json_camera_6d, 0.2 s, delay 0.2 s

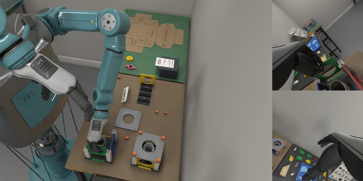R -159 32 498, -3 65 76, 92 31 -23, 96, tips 15 -12 123, 21 106 124, 4 106 125. L -171 233 911, -5 74 67, 13 -66 74, 1, tips 15 -37 124, 22 -52 125, 4 -54 125. Base. Camera 997, 3 -65 -76
{"right": {"position": [-0.159, 0.032, 0.498], "rotation": [0.384, -0.696, 0.606, 0.923, 0.311, -0.227], "gripper": 0.096, "thumb": [0.015, -0.012, 0.123], "index": [0.021, 0.106, 0.124], "middle": [0.004, 0.106, 0.125]}, "left": {"position": [-0.171, 0.233, 0.911], "rotation": [-0.990, -0.126, 0.062, 0.130, -0.656, 0.744], "gripper": 0.001, "thumb": [0.015, -0.037, 0.124], "index": [0.022, -0.052, 0.125], "middle": [0.004, -0.054, 0.125]}, "base": [0.000, 0.000, 0.000]}

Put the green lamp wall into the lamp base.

{"right": {"position": [-0.159, 0.032, 0.498], "rotation": [0.384, -0.696, 0.606, 0.923, 0.311, -0.227], "gripper": 0.096, "thumb": [0.015, -0.012, 0.123], "index": [0.021, 0.106, 0.124], "middle": [0.004, 0.106, 0.125]}, "left": {"position": [-0.171, 0.259, 0.943], "rotation": [-0.990, -0.124, 0.063, 0.129, -0.655, 0.744], "gripper": 0.000, "thumb": [0.015, -0.046, 0.122], "index": [0.021, -0.046, 0.123], "middle": [0.004, -0.052, 0.124]}, "base": [0.000, 0.000, 0.000]}
